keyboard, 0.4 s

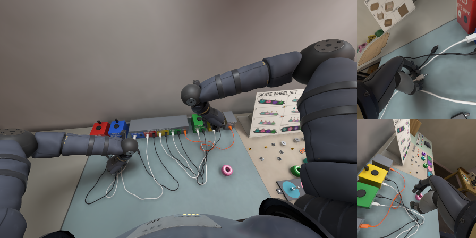R 151 449 334, 1 100 6, 99 0 -11, 25, tips 15 27 125, 24 67 125, 6 67 125, -10 41 66, -22 40 59. L -319 666 222, -2 100 5, 91 0 41, 25, tips 15 -27 124, 23 -67 125, 6 -66 125, -10 -40 66, -21 -39 59. Base. Head -7 50. Camera 681, 0 77 64, 100 0 0

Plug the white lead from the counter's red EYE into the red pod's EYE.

L> a1 r1 x9 thumb 0 -5 1 index 0 4 0 middle 0 5 0
